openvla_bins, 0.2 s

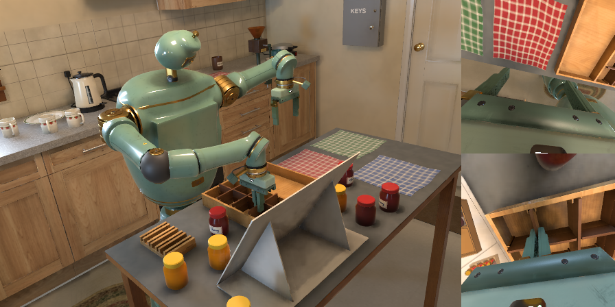R 90 169 1240, 9 91 41, -69 -24 69, 4. L 213 -139 1509, 9 91 40, -72 34 -61, 110. Base. Camera 716, -9 -91 -40

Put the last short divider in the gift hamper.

128 131 129 128 128 128 0 128 128 128 128 128 128 255 128 128 128
